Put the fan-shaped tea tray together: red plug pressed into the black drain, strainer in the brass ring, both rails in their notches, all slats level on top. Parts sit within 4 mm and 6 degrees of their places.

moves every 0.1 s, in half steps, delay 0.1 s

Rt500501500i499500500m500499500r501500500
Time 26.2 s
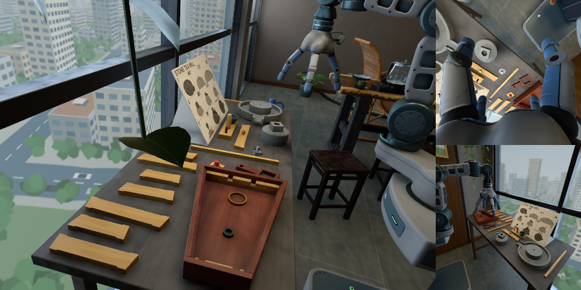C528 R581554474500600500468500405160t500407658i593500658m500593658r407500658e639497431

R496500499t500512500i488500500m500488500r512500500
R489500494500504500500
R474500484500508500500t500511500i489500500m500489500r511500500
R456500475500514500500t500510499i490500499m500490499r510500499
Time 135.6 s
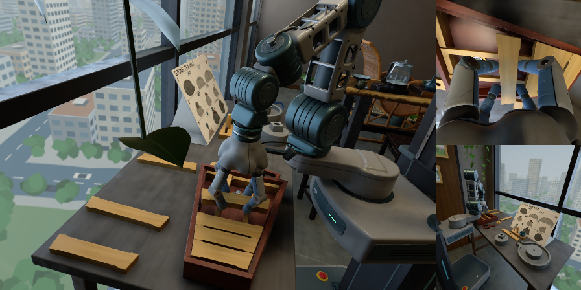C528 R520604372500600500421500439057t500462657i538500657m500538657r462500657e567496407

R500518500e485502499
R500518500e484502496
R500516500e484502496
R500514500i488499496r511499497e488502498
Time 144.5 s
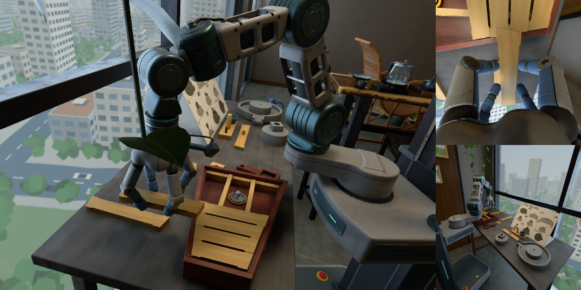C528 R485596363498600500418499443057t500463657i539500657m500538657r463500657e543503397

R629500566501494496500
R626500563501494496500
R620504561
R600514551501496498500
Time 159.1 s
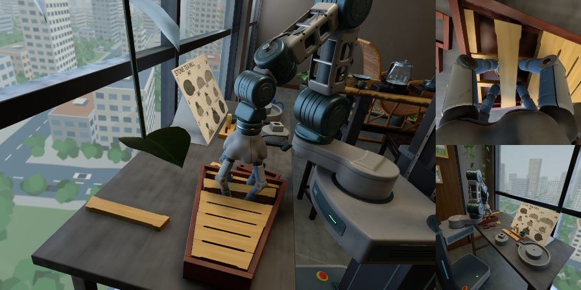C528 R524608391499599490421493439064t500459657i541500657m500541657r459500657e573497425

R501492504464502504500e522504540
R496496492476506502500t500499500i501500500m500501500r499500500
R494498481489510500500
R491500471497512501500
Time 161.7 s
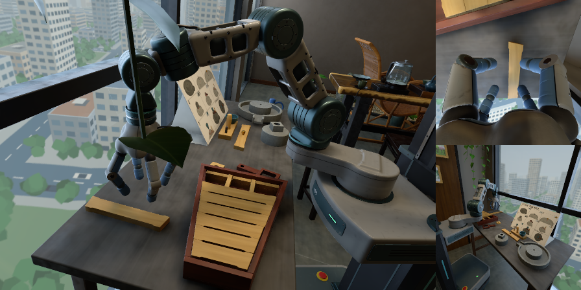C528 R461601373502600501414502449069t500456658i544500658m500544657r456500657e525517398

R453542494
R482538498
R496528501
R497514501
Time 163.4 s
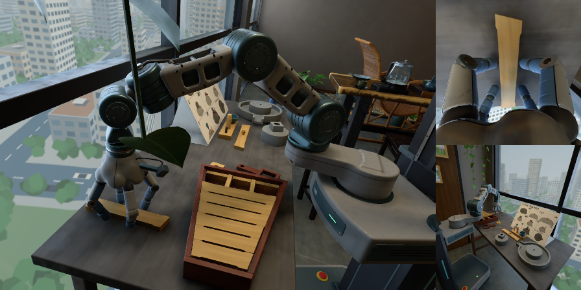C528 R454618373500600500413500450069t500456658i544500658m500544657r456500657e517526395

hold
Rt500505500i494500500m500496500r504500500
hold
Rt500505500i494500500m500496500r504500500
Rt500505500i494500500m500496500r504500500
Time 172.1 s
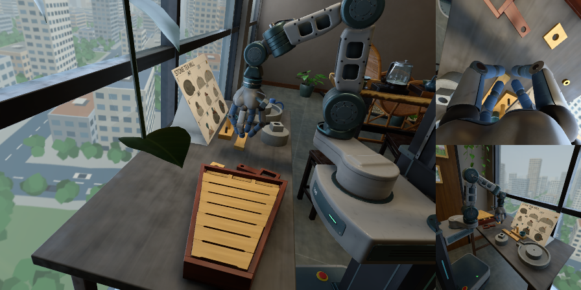C528 R533599468500600500415500553026t500477657i522500657m500522657r473500657e589498445

R516504631502560501500m500501500
R512512607502548501500i501500500
R508520577502534501500
R504524542502518501500
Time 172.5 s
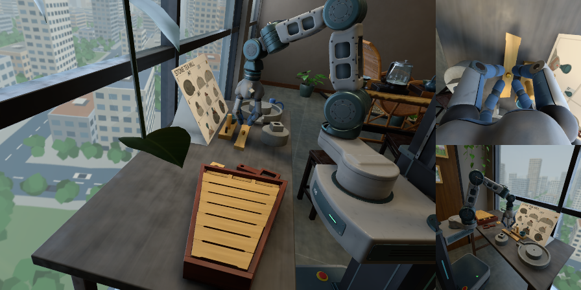C528 R536601493500600499442501582027t500477657i523500657m500523658r476500658e584501455

R501522515
R499516502502502501500
R499508497
hold
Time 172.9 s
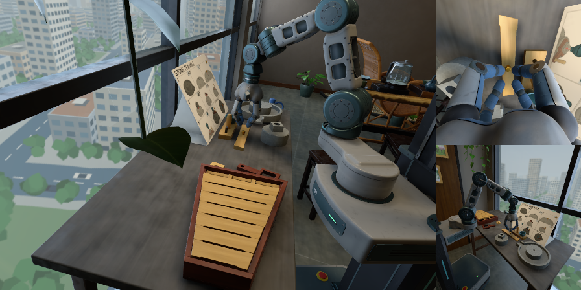C528 R537605497500600500447500585027t500477657i523500657m500523658r476500658e583502457

R498500499
hold
hold
hold
R502512501
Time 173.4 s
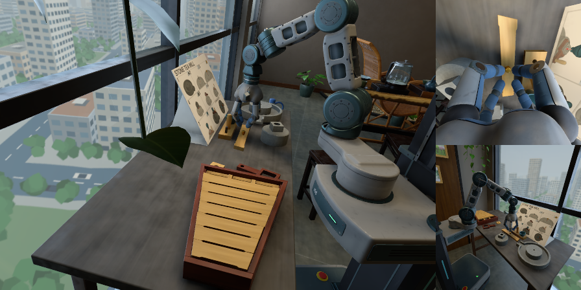C528 R537605497500600500447500585027t500477657i523500657m500523658r476500658e583502456

R502524501
R502534501
R500538500
R500532500
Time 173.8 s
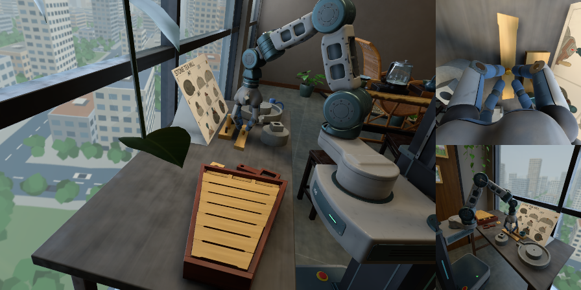C528 R537611497500600500447500585027t500477657i523500657m500523658r476500658e580504459

R500522500
R500510500
hold
hold
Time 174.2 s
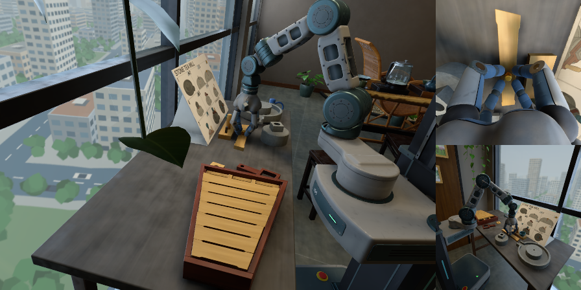C528 R537615497500600500447500585027t500477657i523500657m500523658r476500658e579504460

R500500500t500504500i496500500m500495500r505500500
hold
Ri496500500m500495500r505500500
Rt500504500i495500500m500495500r505500500
Rt500504500m500495500r505500500
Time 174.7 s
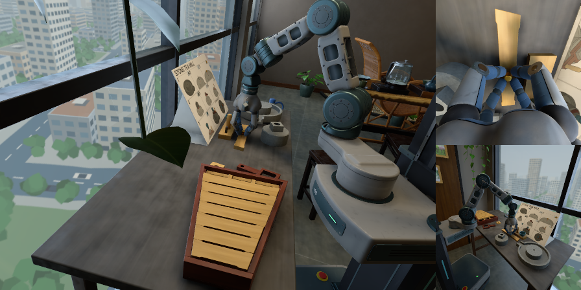C528 R537615497500600500447500585016t500482657i518500657m500517658r483500658e579504460

Rt500504500i495500500m500495500r505500500
Rt500502500i495500500m500495500r506500500
Rt500501500i499500500m500499499r502500499
Rt500504498i493500497m500492496r508500496
Rt500509495i487500492m500486491r515500491
Rt500512493i482500489m500481489r519500488
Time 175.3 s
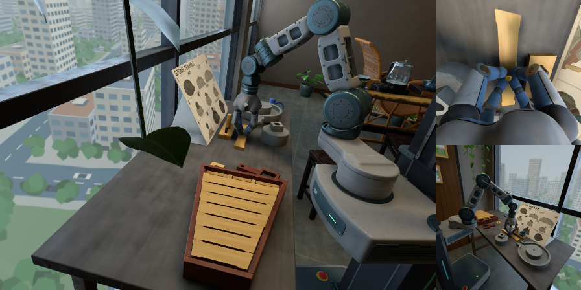C528 R537615497500600500447500585012t500484657i516500658m500514658r485500658e579504460

Rt500511494i483500490r518500489
hold
hold
R500476500
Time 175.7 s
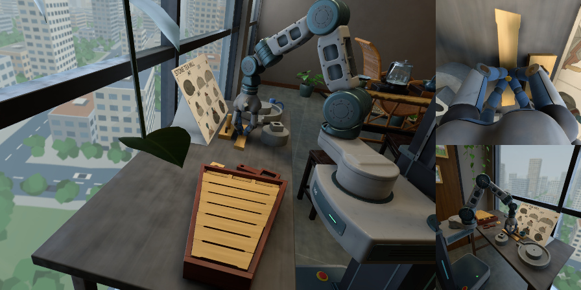C528 R537615497500600500447500585010t500485656i515500657m500513657r486500657e579504460

R500450500
R500422500e532484477
R499404497e536484472
R500406489498494499500e532484471
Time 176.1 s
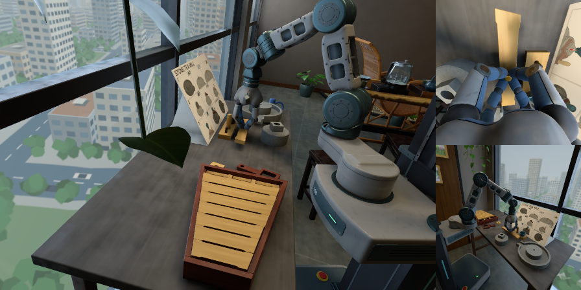C528 R537603497500600500447499585010t500485656i515500657m500513657r486500657e585501455

R497422473498488499500e526486469
R492456440501470498500e524486462
R487482406501454498500
R484496379500442500500
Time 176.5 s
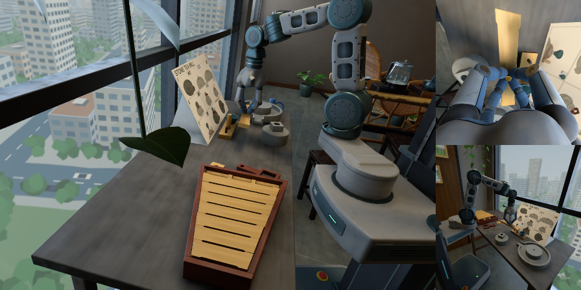C528 R535589485500600501431500572010t500485656i515500657m500513657r486500657e591498447

R485500367498434499500
R485500360498430499500
R483500360498430499500
R483500360498432499500
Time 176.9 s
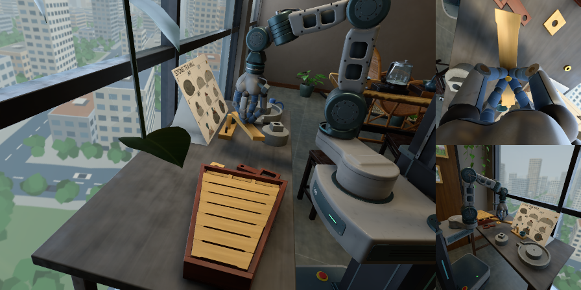C528 R533589460500600501407499536010t500485656i515500657m500513657r486500657e597496438

R483500360498432499500
R484500358498432499500
R483500360498432499500
R483500366498434499500
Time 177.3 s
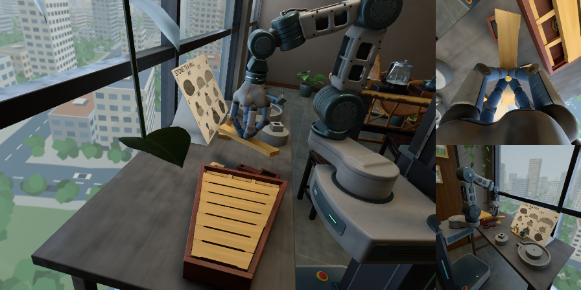C528 R530589430500600501401500487010t500485656i515500657m500513657r486500657e595496436

R485504377498440499500
R489518409498456499500
R493532444498472499500
R496536475498486499500
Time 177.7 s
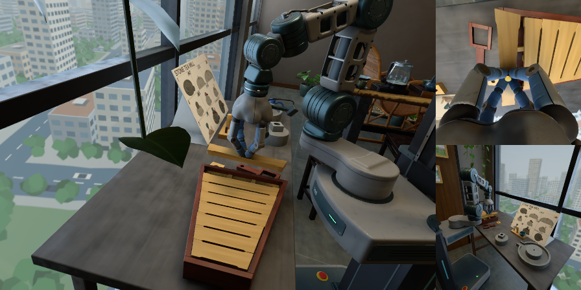C528 R527592408500600501413500451010t500485656i515500657m500513657r486500657e586496433

R498532493
R500522500
R500512500
R500504500
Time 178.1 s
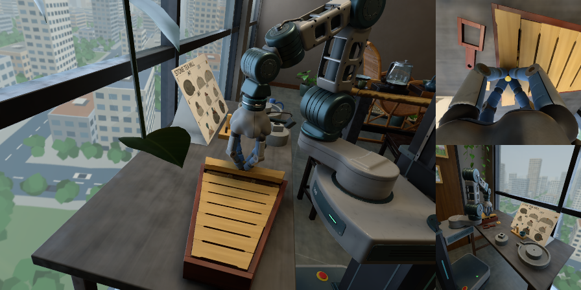C528 R527598406500600500415500447010t500485656i515500657m500513657r486500657e583496431

hold
hold
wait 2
R498502499
R499506497
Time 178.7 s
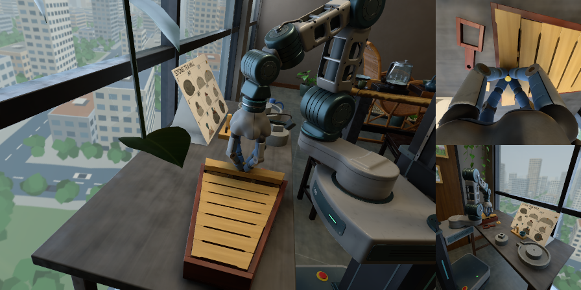C528 R527599406500600500415500447010t500485656i515500657m500513657r486500657e583496431

R499508497
R501510498
R500510500
R500510500
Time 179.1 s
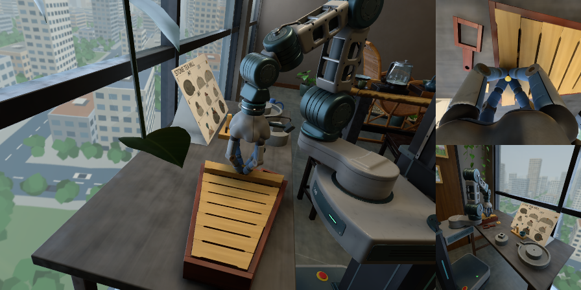C528 R526601405500600500415500447010t500485656i515500657m500513657r486500657e581496430

R500512500
R500512500
R500512500
R500510500
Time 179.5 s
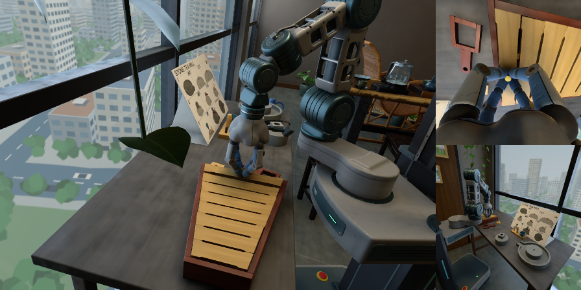C528 R527604405500600500415500447010t500485656i515500657m500513657r486500657e580496430

R500506500t500510495i483499490m500483490r517499490
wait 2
Rt500505498i491500496m500491496r509500496
Rt500501500i500500501m500500501r501500500
R500502500t500498500i502500500m500502500r498500500
Rt500496500i504500500m500504500r496500500
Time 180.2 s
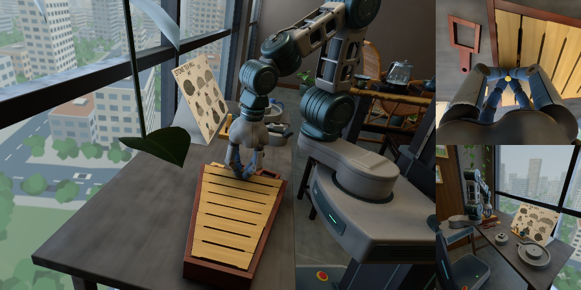C528 R526604405500600500415500447013t500483657i516500658m500515658r485500658e579496429

Rt500493500i507500499m500508499r492500499
Rt500492500i507500499m500509499r492500499
Rt500496500i505500500m500507500r493500500
Rm500503500r497500500
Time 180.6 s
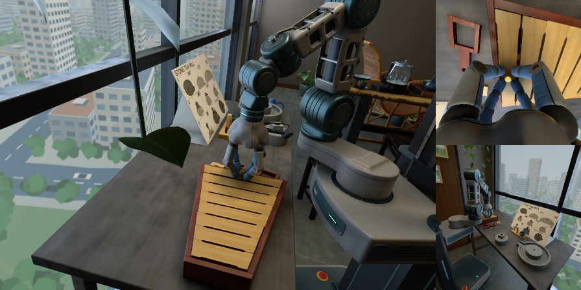C528 R526605405500600500415500447028t500476657i523500657m500523657r477500657e579497429

hold
Rt500501501
Rr501500500
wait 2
R500480500
R499454502t500493499i506500500m500506500r494500500
R501422504t500487499i512500500m500512500r487500500
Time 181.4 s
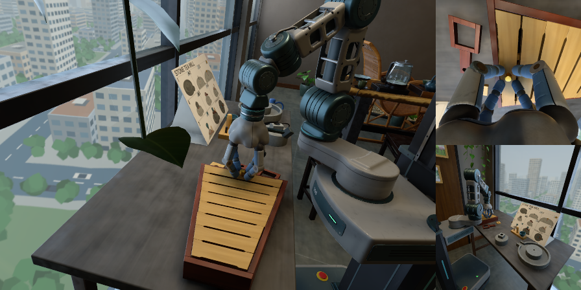C528 R526602405500600500415500447028t500477658i524500657m500524657r477500657e582496431

R502402513
R506396543t500493500
R513404575
R521434607e560500522
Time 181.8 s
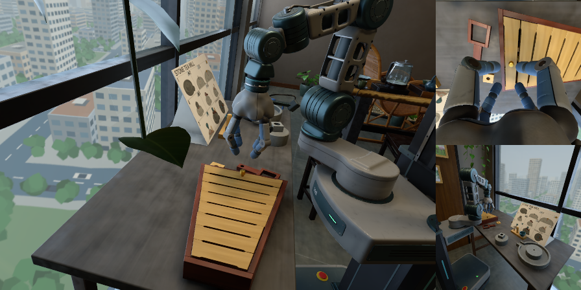C528 R527581411500600500415500447051t500464657i535500657m500535657r465500657e595497436

R524466621
R522488608
R514496578
R506500543
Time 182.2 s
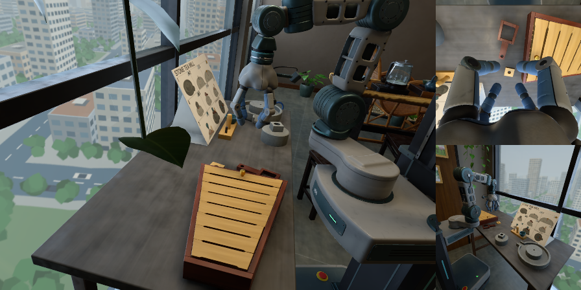C528 R532574434500600499415500447052t500464657i535500657m500535657r464500657e603497437

R502500518502500501500
hold
hold
hold
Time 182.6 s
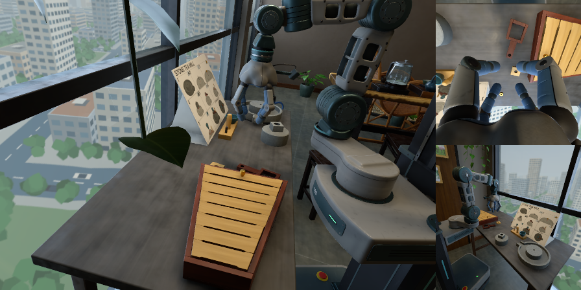C528 R532574438500600500415500447052t500464657i535500657m500535657r464500657e603497437

hold
hold
hold
hold
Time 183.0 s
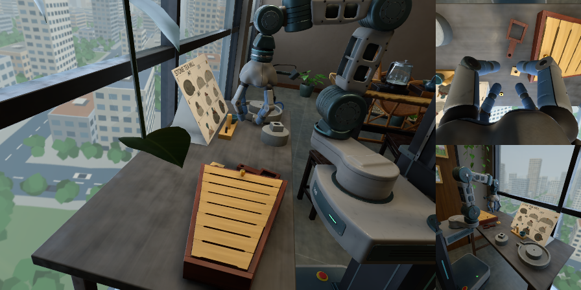C528 R532574438500600500415500447052t500464657i535500657m500535657r464500657e603497437

hold
hold
hold
hold
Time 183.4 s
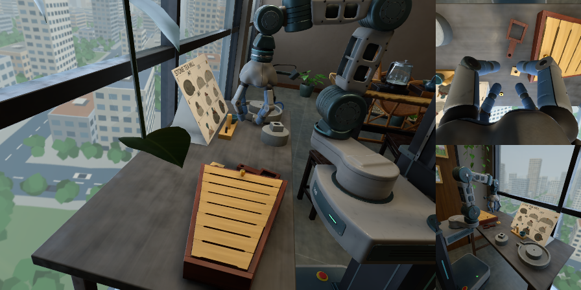C528 R532574438500600500415500447052t500464657i535500657m500535657r464500657e603497437

done
